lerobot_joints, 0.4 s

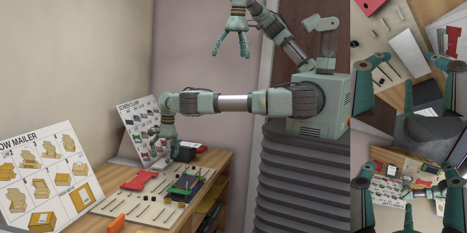R joints 132 9 -81 78 -107 144 113, 381 0 512, 0 0 -100, 0 100 0, 142, tips 0 -82 147, 71 41 147, -71 41 147. L joints 83 15 -96 61 -122 97 29, 616 111 55, 0 1 -100, 98 22 0, 86, tips 0 52 147, 44 -25 147, -44 -25 147. Torso joints 411. Base. Camera -282 1517 577, 51 -84 -20, -85 -53 6
{"right_j1.pos": 132.0, "right_j2.pos": 9.1, "right_j3.pos": -80.7, "right_j4.pos": 78.1, "right_j5.pos": -107.2, "right_j6.pos": 144.0, "right_j7.pos": 113.3, "right_grip.pos": 100, "right_thumb_x.pos": 0.0, "right_thumb_y.pos": -81.8, "right_thumb_z.pos": 146.7, "right_index_x.pos": 70.7, "right_index_y.pos": 40.8, "right_index_z.pos": 146.7, "right_middle_x.pos": -70.7, "right_middle_y.pos": 40.8, "right_middle_z.pos": 146.7, "left_j1.pos": 83.5, "left_j2.pos": 15.3, "left_j3.pos": -95.7, "left_j4.pos": 60.7, "left_j5.pos": -121.8, "left_j6.pos": 96.6, "left_j7.pos": 29.1, "left_grip.pos": 60, "left_thumb_x.pos": 0.0, "left_thumb_y.pos": 51.6, "left_thumb_z.pos": 146.9, "left_index_x.pos": 43.7, "left_index_y.pos": -25.3, "left_index_z.pos": 146.7, "left_middle_x.pos": -43.8, "left_middle_y.pos": -25.3, "left_middle_z.pos": 146.7, "t1.pos": 411.0, "forward.pos": 0.0, "left.pos": 0.0, "turn_left.pos": 0.0}

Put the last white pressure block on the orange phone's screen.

{"right_j1.pos": 131.9, "right_j2.pos": 9.1, "right_j3.pos": -80.7, "right_j4.pos": 78.0, "right_j5.pos": -107.2, "right_j6.pos": 144.0, "right_j7.pos": 113.3, "right_grip.pos": 100, "right_thumb_x.pos": 0.0, "right_thumb_y.pos": -81.8, "right_thumb_z.pos": 146.7, "right_index_x.pos": 70.7, "right_index_y.pos": 40.8, "right_index_z.pos": 146.8, "right_middle_x.pos": -70.7, "right_middle_y.pos": 40.8, "right_middle_z.pos": 146.8, "left_j1.pos": 83.0, "left_j2.pos": 15.4, "left_j3.pos": -95.6, "left_j4.pos": 60.7, "left_j5.pos": -122.0, "left_j6.pos": 96.1, "left_j7.pos": 29.5, "left_grip.pos": 61, "left_thumb_x.pos": 0.0, "left_thumb_y.pos": 51.6, "left_thumb_z.pos": 147.0, "left_index_x.pos": 44.4, "left_index_y.pos": -25.8, "left_index_z.pos": 146.7, "left_middle_x.pos": -44.9, "left_middle_y.pos": -26.1, "left_middle_z.pos": 146.9, "t1.pos": 411.0, "forward.pos": 0.1, "left.pos": 0.1, "turn_left.pos": 0.0}
